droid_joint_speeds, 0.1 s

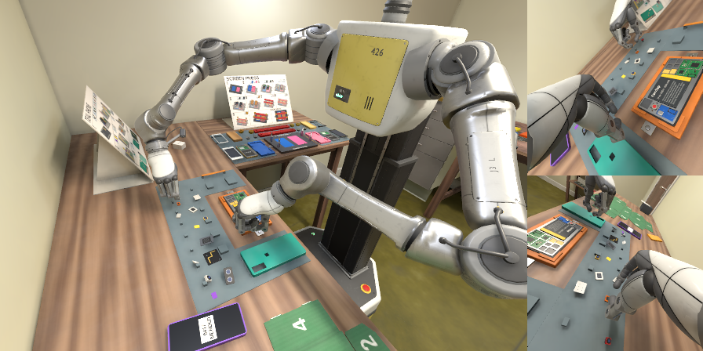R joints 69 48 -87 81 124 -44 -55, 647 -161 38, -13 4 -99, 14 99 2, 7, tips 17 34 122, 18 66 124, 7 47 80, -11 44 71. L joints 33 47 -68 127 16 -65 60, 508 89 52, 0 -6 -100, -88 48 -3, 2, tips 17 -37 122, 19 -65 124, 7 -47 80, -11 -44 71. Torso joints 735. Base. Camera 744 496 528, -45 -71 -54, -86 50 7

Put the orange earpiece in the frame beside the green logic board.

[-0.04, -0.07, 0.04, -0.12, 0.00, -0.08, -0.08, 0.95, 0.000, 0.000, 0.000, 0.000, 0.000, 0.000, 0.000, 0.000, 0.000, 0.000, 0.000, 0.000, 0.27, 0.44, -0.11, -0.17, 0.71, 0.80, -0.86, 0.98, 0.000, 0.000, 0.000, 0.000, 0.000, 0.000, 0.000, 0.000, 0.000, 0.000, 0.000, 0.000, 0.000, 0.000, 0.000, 0.00]
